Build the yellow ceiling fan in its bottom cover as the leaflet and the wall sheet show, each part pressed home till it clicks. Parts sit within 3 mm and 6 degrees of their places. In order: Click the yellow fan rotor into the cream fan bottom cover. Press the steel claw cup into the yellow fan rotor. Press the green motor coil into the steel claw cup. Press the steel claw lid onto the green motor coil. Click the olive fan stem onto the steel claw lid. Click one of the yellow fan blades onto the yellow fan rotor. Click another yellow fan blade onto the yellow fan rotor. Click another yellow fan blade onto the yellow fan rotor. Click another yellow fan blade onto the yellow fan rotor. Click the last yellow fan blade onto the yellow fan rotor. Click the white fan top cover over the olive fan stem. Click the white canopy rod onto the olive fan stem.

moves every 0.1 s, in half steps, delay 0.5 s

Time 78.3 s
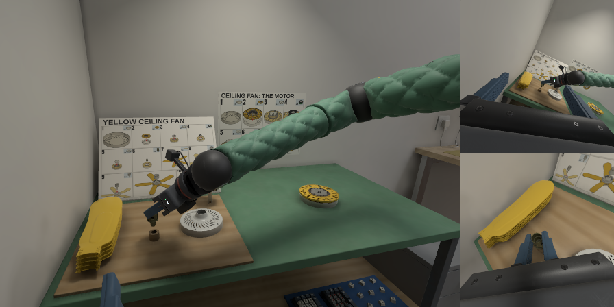C517 R450584391427563525532500595020e597516440 L460551293461492592591480537110e585611197

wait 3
R510494505
R520484509
R538470519
R556462526
R575460538
R587462545
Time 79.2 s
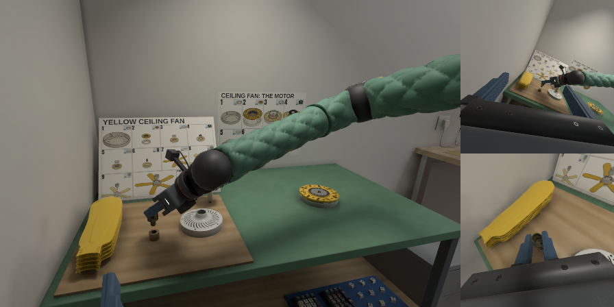C517 R450584391427563525532500595020e597516440 L460551293461492592591480537110e585611197

R595468552
R597476551
R600484551
R599490550
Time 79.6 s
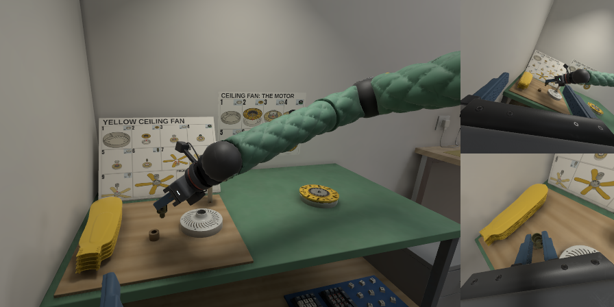C517 R457578394427563525532500595020e605512443 L460551293461492592591480537110e585611197

R601494553e600472499
R601498553e600470495
R600498551
R602500555
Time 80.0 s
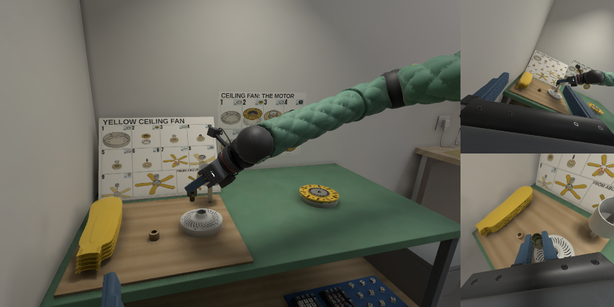C517 R476571404427563525532500595020e627506446 L460551293461492592591480537110e585611197

R598502552
R599502554
R601502553
R601502550500498500500
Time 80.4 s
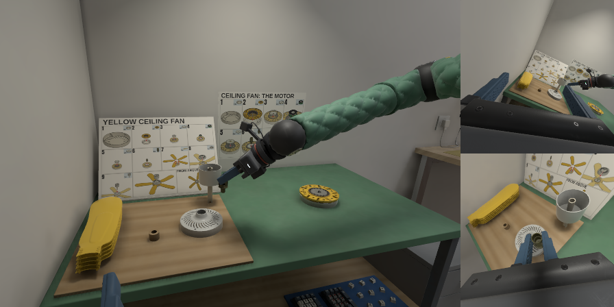C517 R496570415427563525532500595020e651500446 L460551293461492592591480537110e585611197

R603502552
R601502553
R598506552
R598510552
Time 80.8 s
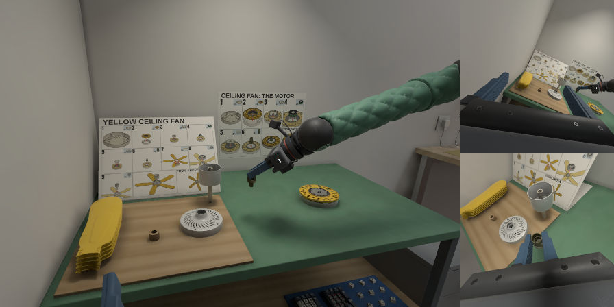C517 R517570426427563525532500595020e675496440 L460551293461492592591480537110e585611197

R602514555
R600518551
R600526551
R596532549
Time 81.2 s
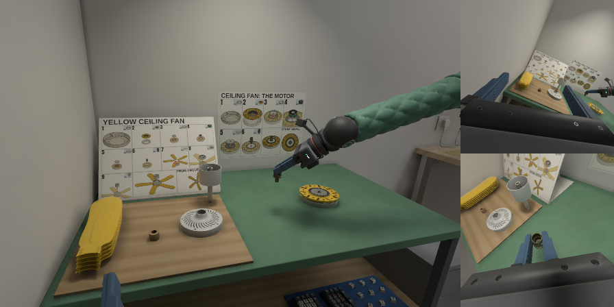C517 R538570437426563524531500595020e697491431 L460551293461492592591480537110e585611197

R584536545
R566538535
R546532526
R530524514
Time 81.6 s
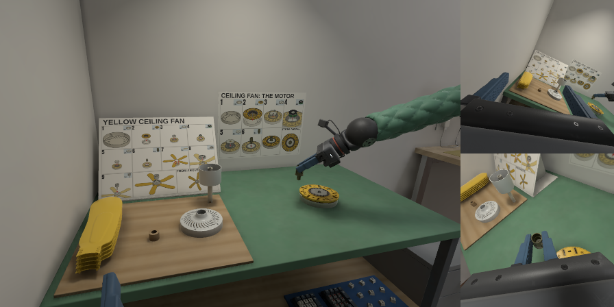C517 R558572448426563524531500595020e714488420 L460551293461492592591480537110e585611197

R516512507
R507504503
hold
hold
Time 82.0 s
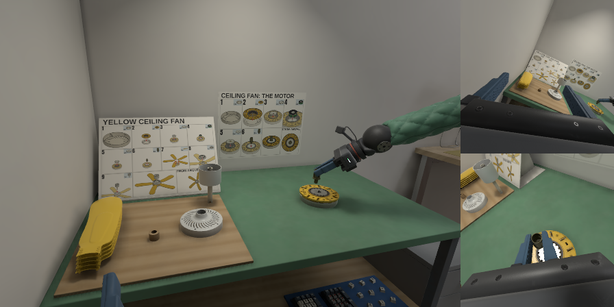C517 R575579457426563524531500595020e722486413 L460551293461492592591480537110e585611197

R504508502
R504514502
R504518502
R504518502
R504520502
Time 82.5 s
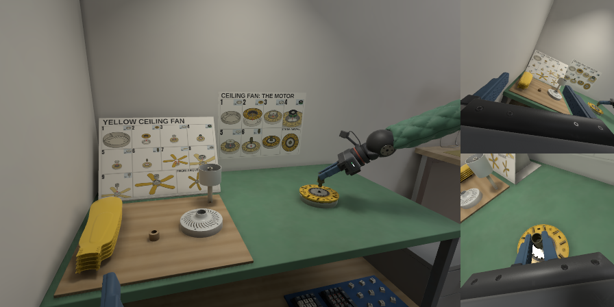C517 R578582458427563524532500595020e723486412 L460551293461492592591480537110e585611197

R503518501
R503514501
hold
hold
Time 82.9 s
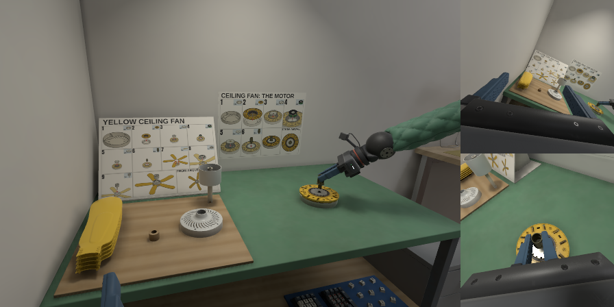C517 R578584459427563524531500595020e722486413 L460551293461492592591480537110e585611197

hold
R503508501
R503518501
R504524502
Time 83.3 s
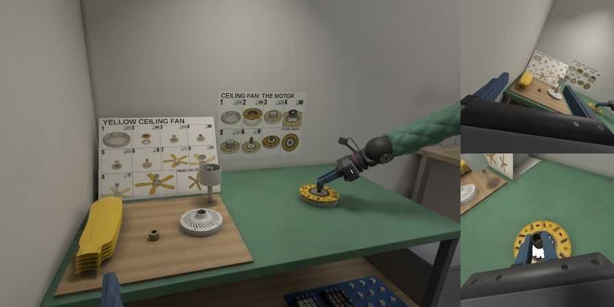C517 R578588459427563524531500595020e721487414 L460551293461492592591480537110e585611197

R504522502499500498500
R503520501498500497500
R503522501
R503524501498500497500
R504520502
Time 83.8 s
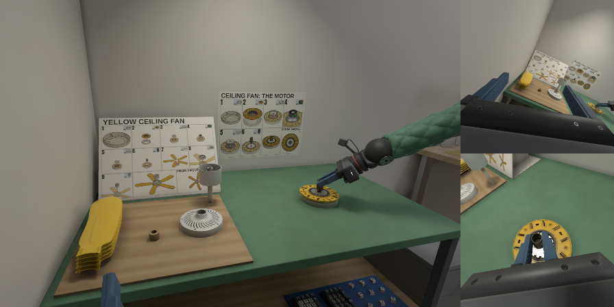C517 R578589459427563524532500595020e720488415 L460551293461492592591480537110e585611197

R504516502
R504510502499500498500
R504502502500500500500
R504494502
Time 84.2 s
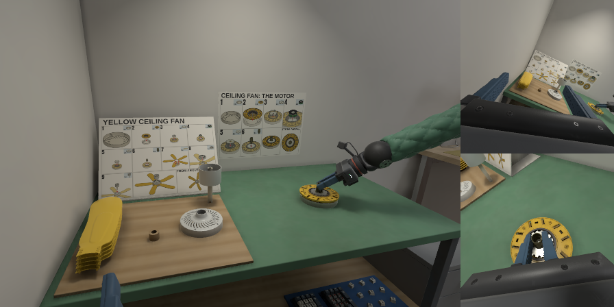C517 R578592459427563524531500595020e719488416 L460551292461492592591480537110e585611197

R503488501500500500500
R503484501501500502500
R504488500
hold
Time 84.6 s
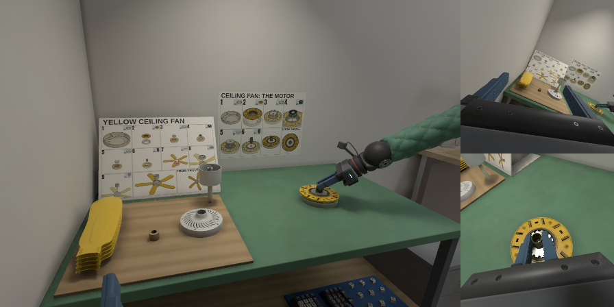C517 R578592459427564524531500595020e719488416 L460552293461492592591480537110e585611197

hold
hold
R503504501
R503508501
